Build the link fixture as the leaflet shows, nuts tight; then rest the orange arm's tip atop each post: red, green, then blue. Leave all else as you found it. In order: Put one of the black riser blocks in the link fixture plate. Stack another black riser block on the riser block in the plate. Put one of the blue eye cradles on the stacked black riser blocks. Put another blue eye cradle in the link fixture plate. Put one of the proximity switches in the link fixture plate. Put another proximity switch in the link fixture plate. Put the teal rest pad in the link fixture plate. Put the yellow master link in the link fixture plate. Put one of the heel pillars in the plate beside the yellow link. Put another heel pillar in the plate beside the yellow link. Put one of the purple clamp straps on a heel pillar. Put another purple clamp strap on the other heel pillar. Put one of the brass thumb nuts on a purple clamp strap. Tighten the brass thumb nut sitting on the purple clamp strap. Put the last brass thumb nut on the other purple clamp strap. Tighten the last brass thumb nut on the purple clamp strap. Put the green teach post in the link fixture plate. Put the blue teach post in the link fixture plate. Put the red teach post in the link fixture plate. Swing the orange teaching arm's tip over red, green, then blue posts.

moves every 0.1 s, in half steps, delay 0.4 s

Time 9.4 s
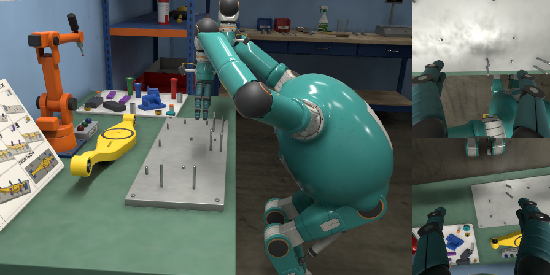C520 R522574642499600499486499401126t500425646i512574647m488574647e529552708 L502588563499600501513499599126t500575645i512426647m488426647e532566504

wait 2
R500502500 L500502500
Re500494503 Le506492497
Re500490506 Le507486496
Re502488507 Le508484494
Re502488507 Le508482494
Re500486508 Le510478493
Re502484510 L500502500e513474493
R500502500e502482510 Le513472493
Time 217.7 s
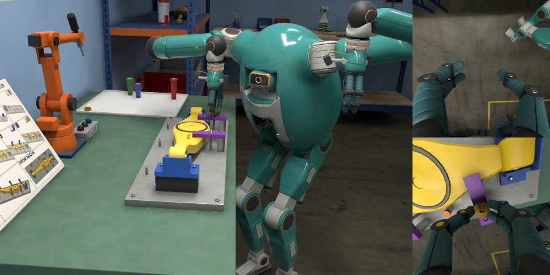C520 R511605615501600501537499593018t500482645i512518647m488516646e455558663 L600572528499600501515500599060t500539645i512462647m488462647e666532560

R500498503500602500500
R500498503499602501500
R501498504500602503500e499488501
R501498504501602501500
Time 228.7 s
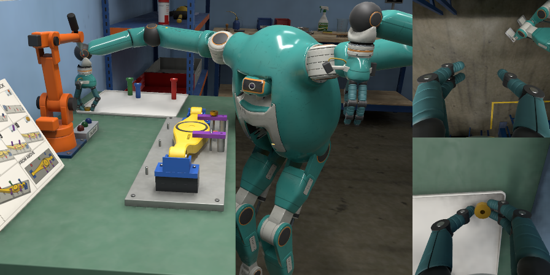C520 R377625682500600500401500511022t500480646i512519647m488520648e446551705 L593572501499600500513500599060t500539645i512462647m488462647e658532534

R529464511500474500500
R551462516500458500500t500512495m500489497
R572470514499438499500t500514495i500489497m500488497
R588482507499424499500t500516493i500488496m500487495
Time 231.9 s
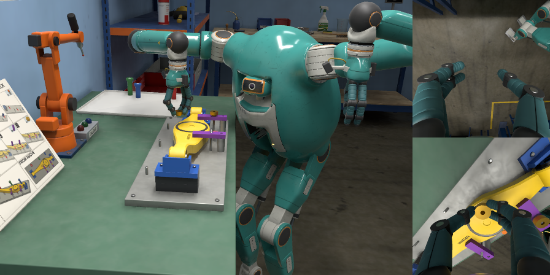C520 R481602598500600500566500575019t500482645i512517646m488520646e438552659 L593572501499600500513500599060t500539645i512462647m488462647e658532533

R561494434499424499500
R555498439497432500500
R539504457499452501500
R522504474500472500500
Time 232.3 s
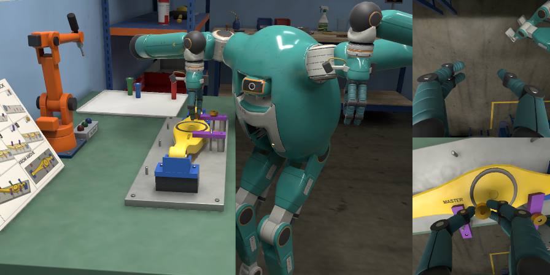C520 R495599581500600500510500600019t500482645i512517646m488520646e445554635 L593572501499600500513500599060t500539645i512462647m488462647e658532533

R510502490499488499500
hold
hold
hold
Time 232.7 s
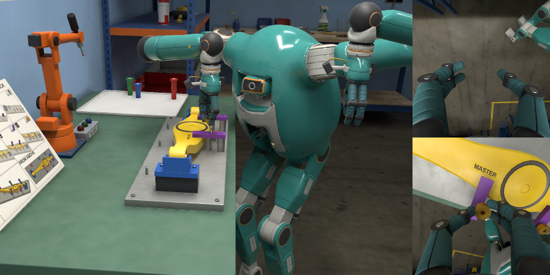C520 R507599568500600500462500592019t500482645i512517646m488520646e454553620 L593572501499600500513500599060t500539645i512462647m488462647e658532533

R500500500500500500500
hold
hold
R500502500
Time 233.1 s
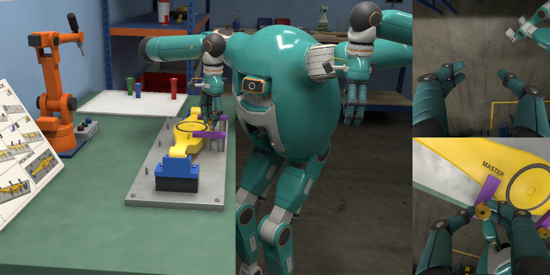C520 R508599567500600500457500590019t500482645i512517646m488520646e455553619 L593572501499600500513500599060t500539645i512462647m488462647e658532534

R500504500
R499508499
R499508499
R500508500501500501500
R500508500
R500508500
R500510500
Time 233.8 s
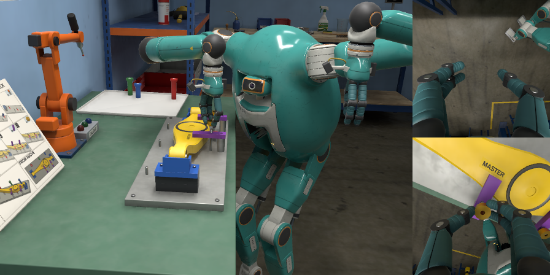C520 R508600567500600500457500590019t500482645i512517646m488520646e455554619 L593572501499600500513500599060t500539645i512462647m488462647e658532534

R500510500
R500510500
R500510500
R499510501
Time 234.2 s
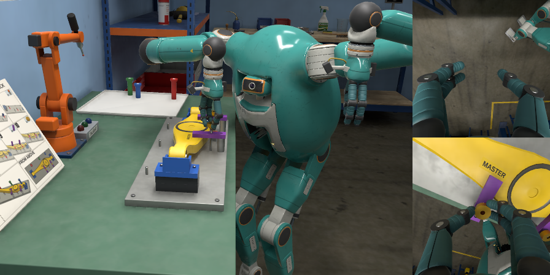C520 R508602567499600500457500590019t500482645i512517646m488520646e455555619 L593572501499600500513500599060t500539645i512462647m488462647e658532534

R499508501
hold
hold
R499504501500544500500
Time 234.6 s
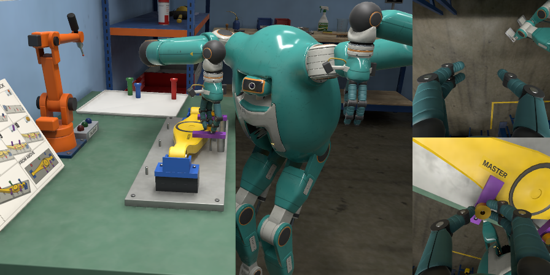C520 R508604567500600500457499590019t500482645i512517646m488520646e455556619 L593572501499600500513500599060t500539645i512462647m488462647e658532534

R497504503500590500500
R499504504500604500500
R499504504500606500500t500515494i500489496e497498503
R500504503500608500500
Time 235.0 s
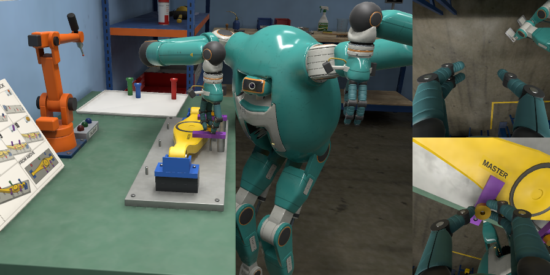C520 R508605567500600500461500592019t500482645i512517646m488520646e455557619 L593572501499600500513500599060t500539645i512462647m488462647e658532534

R500504503500608500500
R500504503501608501500
R501504504501606501500
R503504503500608500500e499498501
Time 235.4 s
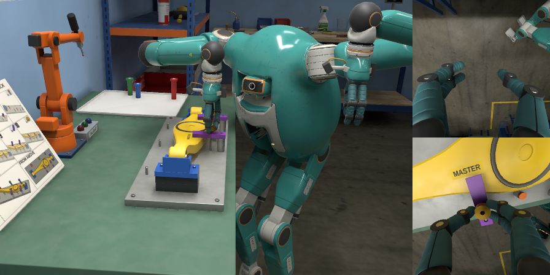C520 R507605567500600500537500593019t500482645i512517646m488520646e454557620 L593572501499600500513500599060t500539645i512462647m488462647e658532533

R503504503500608500500
R503504503501606501500
R503504503501606501500
R503504500500608500500
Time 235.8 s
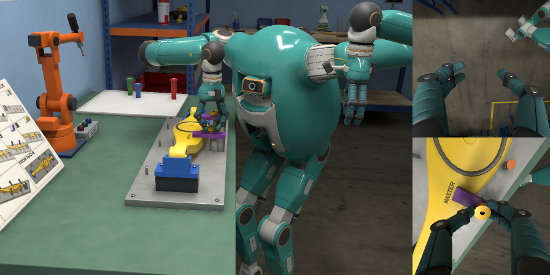C520 R507605568500600500593500538019t500482645i512517646m488519646e454557620 L593572501499600500513500599060t500539645i512462647m488462647e658532534

R503504500500608500500
R503504500501608501500e501496499
R503506500501608501500
R503506500500608500500
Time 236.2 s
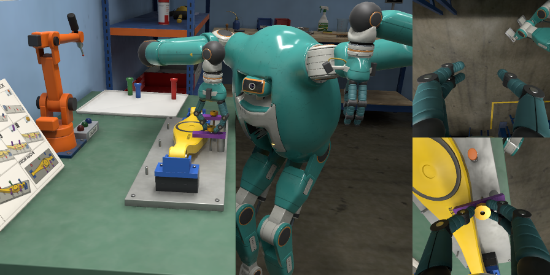C520 R508605568500600500591500459019t500482645i512517646m488520646e454557620 L593572501499600500513500599060t500539645i512462647m488462647e658532533

R501504499500608500500
R501504499501608501500
R501504499501606501500e501496496
R500504497500606500500
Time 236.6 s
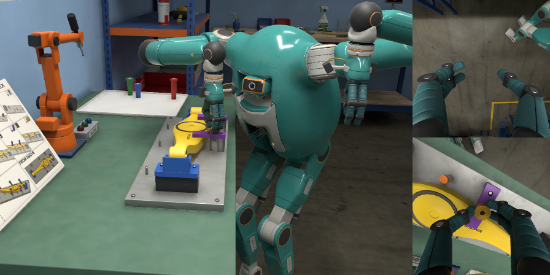C520 R508605568500600500533500406019t500482645i512516646m488519646e454556620 L593572501499600500513500599060t500539645i512462647m488462647e658532534

R500504497500606500500
R500504497501606501500
R499506499501608501500
R499504499501608501500
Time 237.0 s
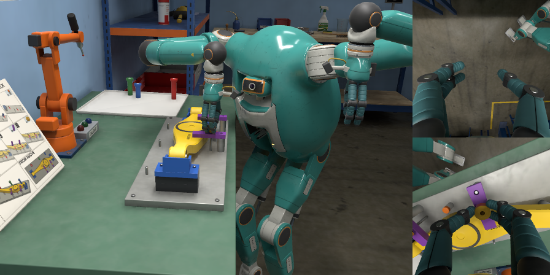C520 R509605568500600500455500411019t500482645i512516646m488519646e455556619 L593572501499600501513500599060t500539645i512462647m488462647e658532533

R499504499500608500500e499496501
R499506499500608500500
R497504500500600500500
R499504501501564501500
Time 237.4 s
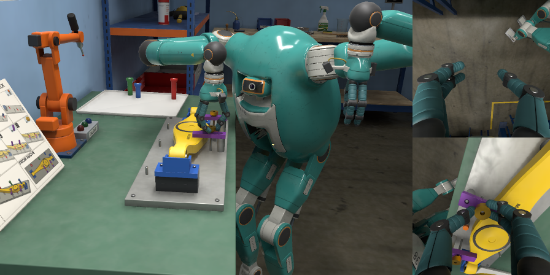C520 R509605567500600500405500470019t500482645i512516646m488520646e455556619 L593572501499600500513500599060t500539645i512462647m488462647e658533533

hold
hold
hold
R500500500500500500500
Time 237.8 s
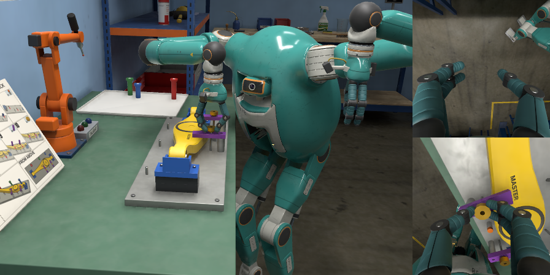C520 R508605567500600499410500543019t500482645i512516646m488520646e455555619 L593572501499600500513500599060t500539645i512462647m488462647e658533533

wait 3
R501504501500494500500t500509497i500494499m500492498
R501506501500482500500t500502500i500499500m500499500
R501504501501448499500t500499500i500501500m500501500
R503504503501410499500t500497500i500502500m500502500
R501504504501392499500t500497500i500503500m500503500
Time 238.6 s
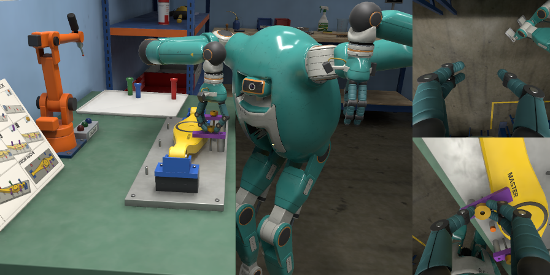C520 R508605567500600500411500546019t500482645i512516646m488520646e455555619 L593572501499600500513500599060t500539645i512462647m488462647e658533533

R501502504499390499500t500494500i500506500m500506500
R501500501499390499500t500494500i500507499m500505500
R501498501500392500500i500505500m500503500
R500498503501390499500e499494501
